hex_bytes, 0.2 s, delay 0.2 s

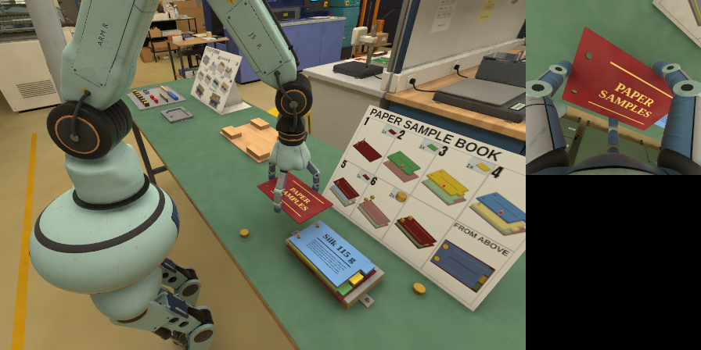R 56 425 530, -1 100 4, 57 3 -82, 123, tips 0 -70 147, 60 34 147, -60 35 147. Base. Camera 527, -1 58 82, 100 2 0

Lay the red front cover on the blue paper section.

7B8A5D84381C80E81A3C4800800800800800800800800800800800800
